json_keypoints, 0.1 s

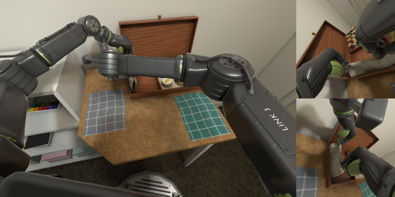R 527 158 128, 24 -3 -97, 96 -14 24, 0, tips 16 43 122, 22 51 126, 3 47 125, -13 47 121, -27 49 109. L 639 199 130, 19 -4 -98, -53 84 -14, 0, tips 19 -44 122, 20 -57 126, 6 -48 126, -13 -47 122, -28 -49 110. Base. Head 9 52. Camera 98 14 516, 61 9 -79, 15 -99 0
{"right": {"points": [497.8, 161.4, 244.5, 517.1, 158.9, 125.6, 536.3, 156.2, 130.5], "thumb": [16.2, 42.9, 122.1], "index": [22.1, 51.0, 125.5], "middle": [2.6, 46.8, 125.1], "ring": [-12.6, 46.7, 121.5], "little": [-27.2, 49.2, 109.3]}, "left": {"points": [615.7, 203.8, 247.9, 633.7, 207.3, 128.9, 644.3, 190.6, 131.7], "thumb": [18.7, -43.9, 121.9], "index": [20.1, -56.9, 125.8], "middle": [6.3, -47.8, 125.9], "ring": [-12.6, -47.1, 121.8], "little": [-27.8, -49.2, 109.6]}, "base": [0.0, 0.0, 0.000], "head": [0.151, 0.901]}

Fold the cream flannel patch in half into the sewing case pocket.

{"right": {"points": [497.2, 161.9, 245.1, 516.5, 159.6, 126.3, 535.7, 156.9, 131.1], "thumb": [19.2, 68.6, 108.8], "index": [18.9, 32.1, 116.3], "middle": [4.9, 37.4, 119.8], "ring": [-12.5, 47.0, 121.4], "little": [-27.1, 49.8, 109.3]}, "left": {"points": [616.0, 203.2, 247.8, 633.8, 206.8, 128.8, 644.5, 190.1, 131.6], "thumb": [18.1, -63.7, 112.3], "index": [19.6, -39.5, 118.7], "middle": [5.2, -39.3, 121.1], "ring": [-12.6, -47.8, 121.7], "little": [-27.4, -49.6, 109.5]}}
